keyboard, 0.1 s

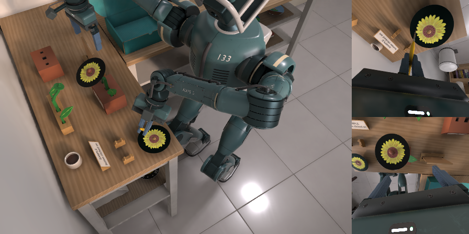R -302 678 797, 0 100 1, -72 -1 69, 110. L -109 830 520, -35 90 -27, 90 24 -38, 9. Base. Camera 1755, 0 82 57, 100 0 0

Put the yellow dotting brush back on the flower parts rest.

L> a4 f3 s1 i3 q2 x9
